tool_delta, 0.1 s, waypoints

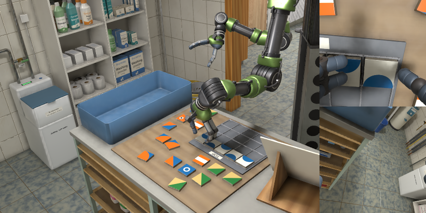R 159 689 1820, -79 50 -34, -60 -58 56, 126, tips 0 -75 146, 12 74 147, -12 74 147. L 91 767 1138, -1 100 1, -61 -2 79, 60, tips 0 39 139, 12 -38 139, -12 -38 139. Base. Camera 815, -5 48 88, 100 10 0

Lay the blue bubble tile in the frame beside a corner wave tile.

R500500500t500500500i500500500m500500500 L573462487500500499501t500500501i500499501m500499501 B500500499
